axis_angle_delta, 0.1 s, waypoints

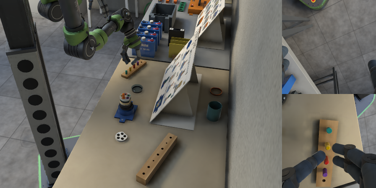R 366 33 923, -11 2 -99, -76 65 10, 11, tips 0 -14 146, 12 14 146, -12 13 146. L 273 422 1042, 0 0 -100, -51 86 0, 126, tips 0 75 145, 12 -74 147, -12 -74 147. Base. Camera 55 -1268 1802, 21 74 -64, 96 -27 0

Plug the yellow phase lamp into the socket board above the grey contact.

right position: 0.2 0.5 -0.1; rotation: 0.78 -0.63 0.01 0.4; gripper: 1.0; thumb: 0.0 0.0 0.0; index: 0.0 0.0 0.0; middle: 0.0 0.0 0.0
left position: -0.1 -0.1 0.1; rotation: 0.96 0.28 0.01 0.2
base: 0.0 0.0 0.0
